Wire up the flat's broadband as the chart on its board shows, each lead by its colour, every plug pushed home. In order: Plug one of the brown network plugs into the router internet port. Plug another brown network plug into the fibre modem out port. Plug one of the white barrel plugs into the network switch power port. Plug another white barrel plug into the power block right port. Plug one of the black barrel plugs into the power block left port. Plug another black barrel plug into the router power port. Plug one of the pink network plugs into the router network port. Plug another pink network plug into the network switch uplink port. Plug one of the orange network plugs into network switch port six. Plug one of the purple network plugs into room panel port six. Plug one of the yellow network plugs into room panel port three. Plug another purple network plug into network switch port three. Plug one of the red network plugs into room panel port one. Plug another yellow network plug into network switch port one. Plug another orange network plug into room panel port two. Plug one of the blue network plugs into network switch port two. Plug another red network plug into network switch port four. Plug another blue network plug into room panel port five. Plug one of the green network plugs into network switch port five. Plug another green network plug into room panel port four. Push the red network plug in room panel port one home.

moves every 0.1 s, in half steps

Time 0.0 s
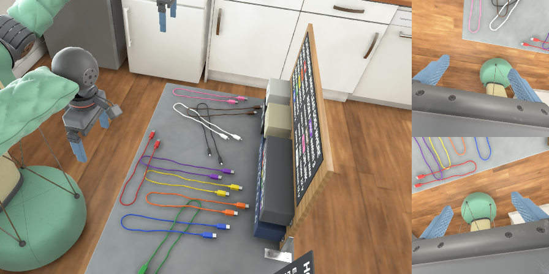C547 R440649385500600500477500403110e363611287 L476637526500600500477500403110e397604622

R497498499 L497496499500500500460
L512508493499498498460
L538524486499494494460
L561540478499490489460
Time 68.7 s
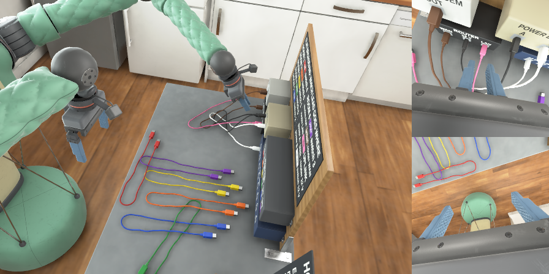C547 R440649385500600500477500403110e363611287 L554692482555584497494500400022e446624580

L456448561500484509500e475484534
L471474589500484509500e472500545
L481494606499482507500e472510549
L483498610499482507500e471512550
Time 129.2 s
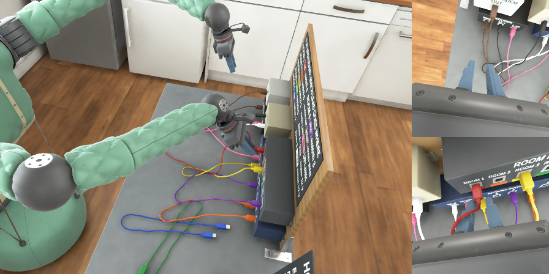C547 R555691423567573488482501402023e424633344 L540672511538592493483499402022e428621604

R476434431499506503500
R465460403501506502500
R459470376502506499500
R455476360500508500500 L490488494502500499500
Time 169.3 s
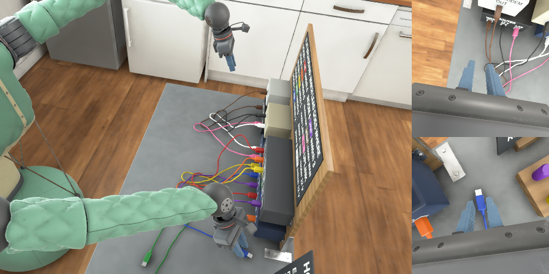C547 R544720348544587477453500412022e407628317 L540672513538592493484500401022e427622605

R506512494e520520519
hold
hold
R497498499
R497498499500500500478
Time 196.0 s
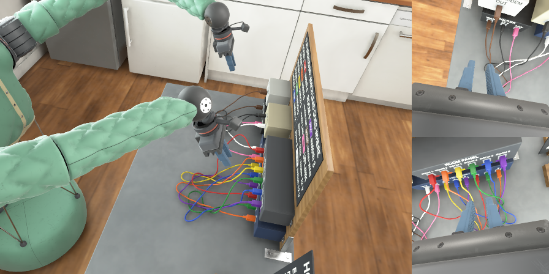C547 R526670394549586491483500401022e401607319 L540672513538592493484500401022e427622605

R402460501e458478466
R412464503e464482472
R429472503e475492479
R459484500e491498491
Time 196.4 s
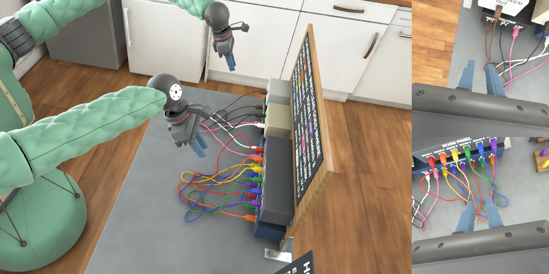C547 R509663395550586491483500401022e391602311 L540672513539592493484500401022e427622605

R484494500
hold
hold
hold
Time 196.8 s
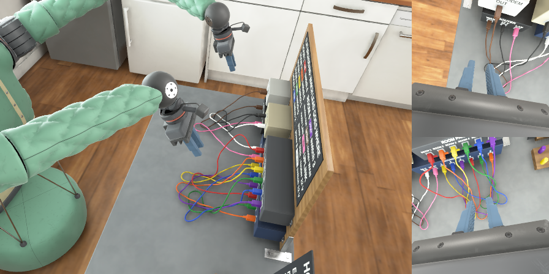C547 R507662395549587491483500401022e390601311 L540672513538592493484500401022e427622605

hold
R495496498
R495494498
hold
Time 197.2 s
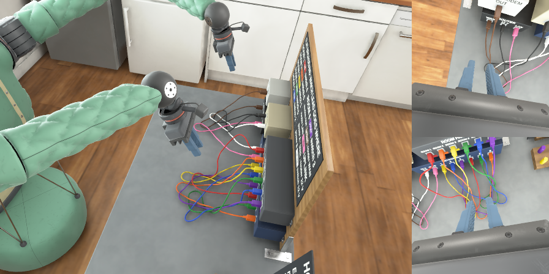C547 R507662395549587491483500401022e390601311 L540672513538592493484500401022e427622605

R496496497
hold
hold
R525504516501500502500
R554512536501500506500
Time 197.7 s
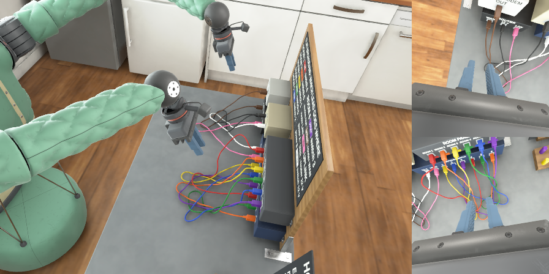C547 R510663397548587492483500401022e391602312 L540672513539592494484500401022e427622605

R576518552503500510500
R584518557503500510500
R586518557502500508500
R584518554500500509500e583534601
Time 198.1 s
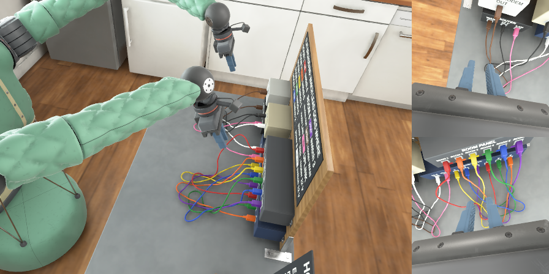C547 R528667408541591493483500401022e406606327 L540672513538592493484500401022e427622605

R585518556502500508500e582538608
R586518557502500508500
R586522557503500510500
R583526552502500508500
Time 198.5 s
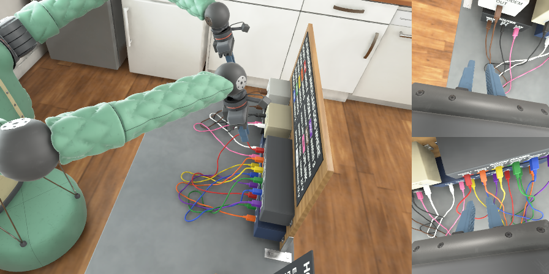C547 R546672420534594495483500401022e421612348 L540672513538592493484500401022e427622605

R567540534502500508500
R543550515501500506500
R518532499
R504510498
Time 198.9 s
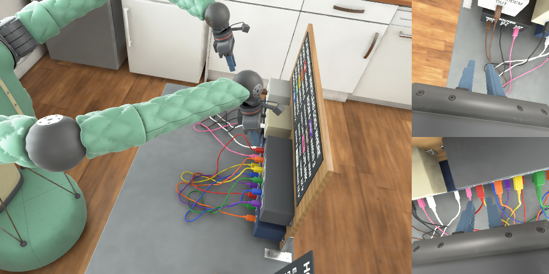C547 R555680424530595495483500401022e428621360 L540672513538592493484500401022e427622604

hold
hold
hold
hold
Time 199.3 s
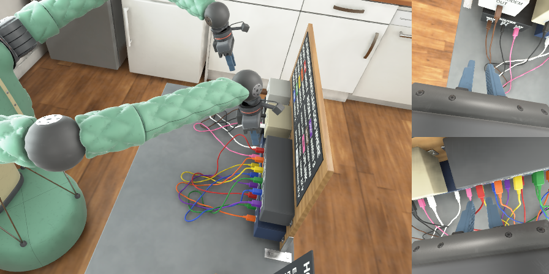C547 R554680424531595495483500401022e428621360 L540672513539592493484500401022e427622605

R499500498
hold
hold
hold
R505516497
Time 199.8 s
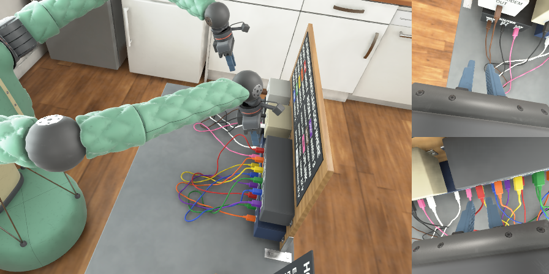C547 R555681424531595495483500401022e428622360 L540672513538592493484500401022e427622605

R511534496
R514544497
R511534496
R505524497
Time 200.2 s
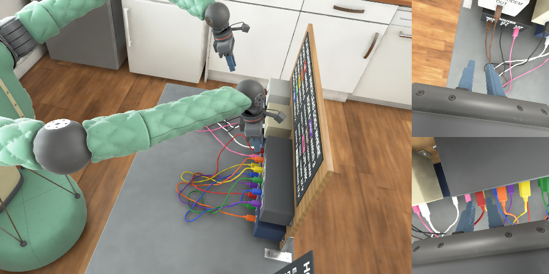C547 R558689424530595495483500401022e430627362 L540672513538592493484500401022e427622605

R503514496
hold
hold
hold
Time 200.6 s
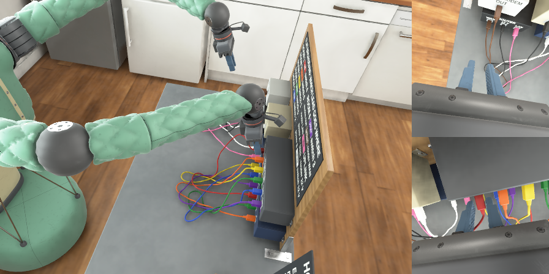C547 R558691423531595495483500401022e431628363 L540672513538592493484500401022e427622605

R497496499500500500478
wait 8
R496494500
hold
hold
R499494498
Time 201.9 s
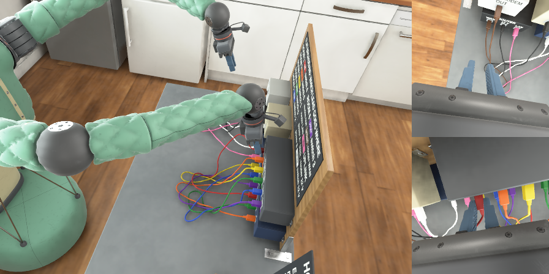C547 R558691423530595495483500401014e431628363 L540672513538592493484500401022e427622605

R504494498
R507494496
R511496496
R518496495
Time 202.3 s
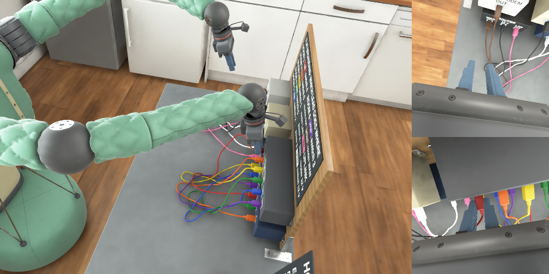C547 R558691423529596495483500401014e431629364 L540672513539592493484500401022e427622605

R522496495
R497498499501500497500
R496498500500500496500
hold
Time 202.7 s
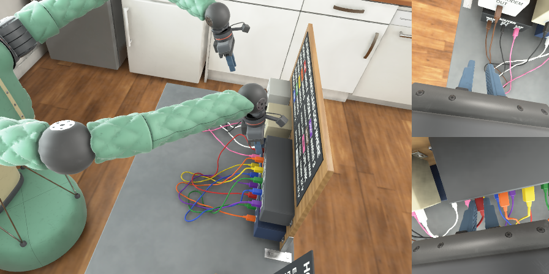C547 R559691423529596495483500401014e431629364 L540673513538592493484500401022e427622604

hold
hold
hold
R495496503501500497500
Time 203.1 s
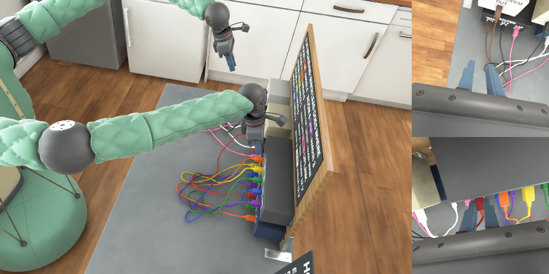C547 R559691423530595495483500401014e431628364 L540672513538592493484500401022e427622605

hold
R494494501
hold
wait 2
R496494502500498500510
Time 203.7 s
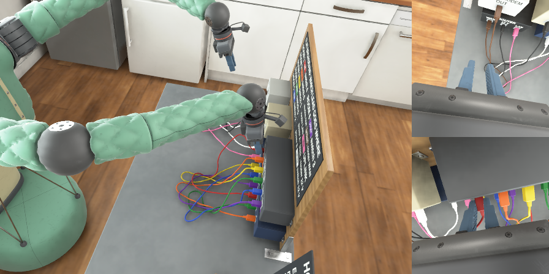C547 R559691423531595495483500402014e431628363 L540672513538592493484500401022e426622605

R496494502500498500508
hold
hold
R496494497
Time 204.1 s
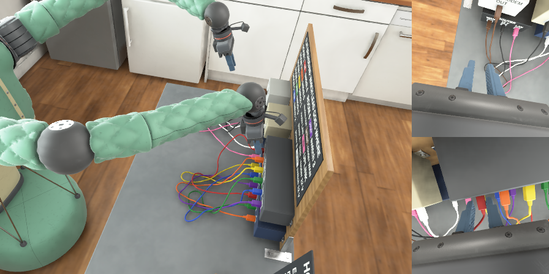C547 R559690424531595495483500401022e431628364 L540672513539592493484500401022e426622605

R487470498
R477442499
R458420498500500496500
R441420496499500494500
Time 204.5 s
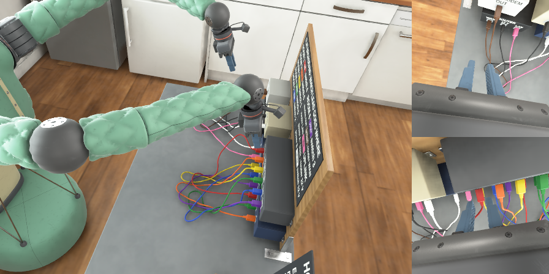C547 R555682424532595495483500401022e428622360 L540672513538592493484500401022e427622605

R424428490500500491500
R412446485500500491500
R404458480500500491500e456460433
R400458480499500489500
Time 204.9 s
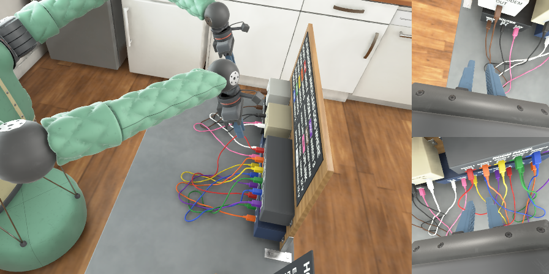C547 R540670422537593494483500401022e418610344 L540672513539592493484500401022e427622605

R398458481499500489500
R404460482498500492500
R413464484498500492500
R429470487499500494500
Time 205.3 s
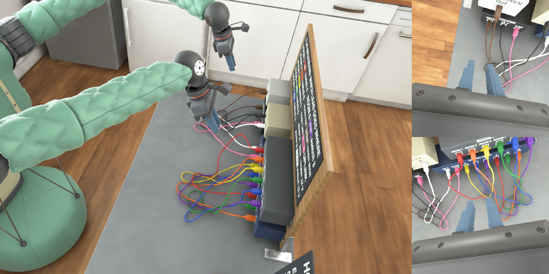C547 R519661418545589492484500401022e406601330 L540672513539592493484500401022e427622605

R458482491
R484492495
hold
hold
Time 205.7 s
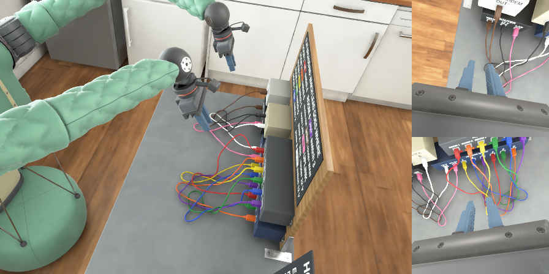C547 R513660417546588492484500401022e403600327 L540672513538592493484500401022e427622604

hold
hold
R495496496
hold
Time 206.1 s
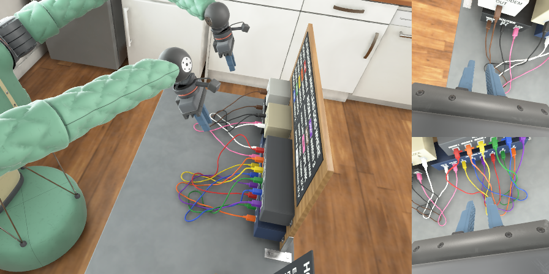C547 R513659416546588492484500401022e403600327 L540672513538592493484500401022e427622605

hold
hold
hold
R496496497
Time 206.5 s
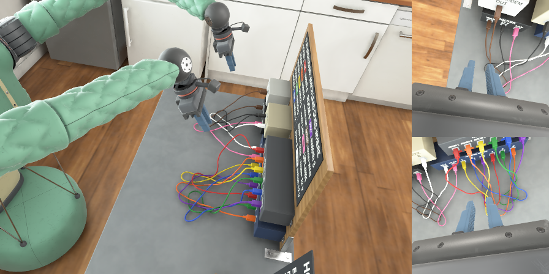C547 R513660416546588492484500401022e403600327 L540672513538592493484500401022e427622605

hold
hold
hold
hold
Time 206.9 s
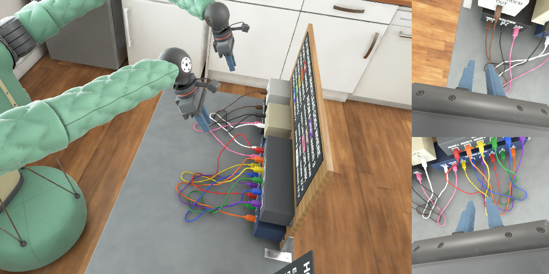C547 R513659416546588492484500401022e402600326 L540672513538592493484500401022e427622605

done
